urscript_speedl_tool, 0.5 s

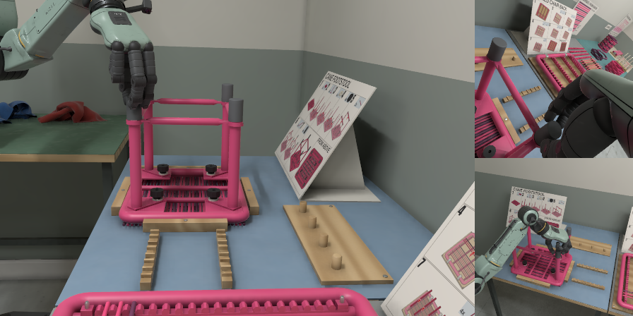R -187 126 858, 1 100 -3, 55 -3 -83, 26, tips 18 33 148, 30 77 150, 7 78 150, -13 52 68. Base. Camera 372, 1 27 96, 100 -3 0

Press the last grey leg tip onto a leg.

speedl(in_tool([0.000, 0.000, 0.000, 0.00, 0.00, 0.00]), a=5)
rq_move(174)
set_thumb([0.002, 0.000, 0.000])
set_index([0.002, 0.005, 0.000])
set_middle([0.002, 0.002, 0.000])
set_ring([0.000, -0.004, 0.015])
set_base([0.000, 0.000, 0.000])
